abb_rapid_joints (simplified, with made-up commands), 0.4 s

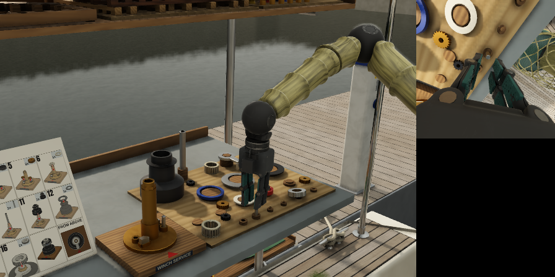R joints 124 35 61 118 -69 -71 -10, 623 -67 77, 1 0 -100, -99 13 -1, 26. Torso joints 551. Camera 210 1055 684, 42 -84 -34, -89 -45 1
MoveAbsJ [124.0,34.8,60.7,117.9,-69.0,-71.0,-9.9], v10, fine, tool0;
g_MoveTo 26.0;
Set_torso [550.7];

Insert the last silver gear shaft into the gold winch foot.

MoveAbsJ [122.9,34.4,59.4,118.3,-70.5,-69.2,-9.6], v60, fine, tool0;
